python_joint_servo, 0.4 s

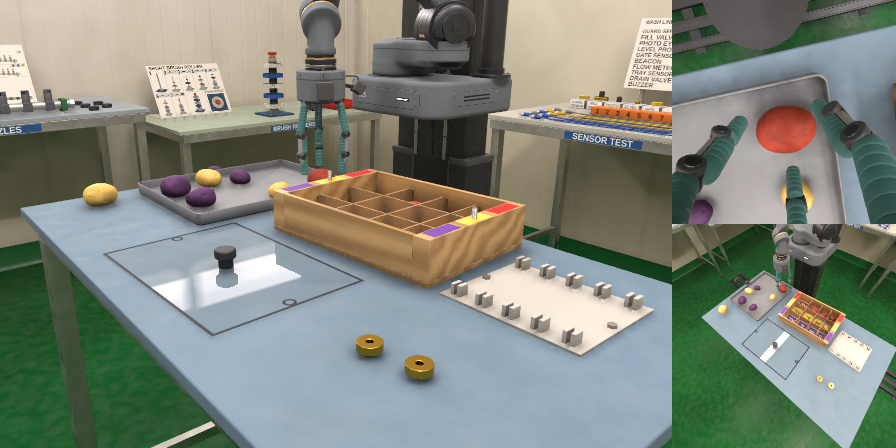R joints -80 104 29 135 -5 19 -59, 331 43 57, 0 0 -100, -50 87 0, 76. Torso joints 796. Base. Camera 1081 1015 336, -60 -74 -32, -78 63 0
arm.servo_j([-1.390, 1.821, 0.508, 2.356, -0.082, 0.323, -1.030])
arm.gripper.move(0.076)
torso.move(0.796)
base.move(0.000, 0.000, 0.000)

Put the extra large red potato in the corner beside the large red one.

arm.servo_j([-1.402, 1.831, 0.579, 2.356, -0.054, 0.236, -1.013])
